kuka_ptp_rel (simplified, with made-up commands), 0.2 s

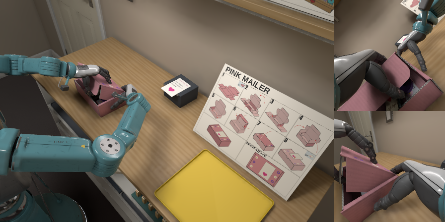R joints 70 33 -76 72 122 -37 -9, 576 -43 869, -30 68 -67, 87 48 10, 96, tips 15 -12 123, 22 106 124, 4 107 125. L joints 61 20 -65 116 7 -86 60, 536 11 931, 34 -7 -94, -92 20 -35, 76, tips 16 10 123, 23 -82 128, 3 -81 129. Torso joints 261. Base. Camera 157 -797 1630, 48 51 -71, 73 -69 0

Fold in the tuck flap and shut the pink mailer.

R: SET_index({index_x -1.4, index_y -3.2, index_z 1.4})
L: GRIP(56.7)
L: SET_index({index_x -0.2, index_y 4.6, index_z -0.6})
L: SET_middle({middle_x -0.1, middle_y 8.6, middle_z -2.6})
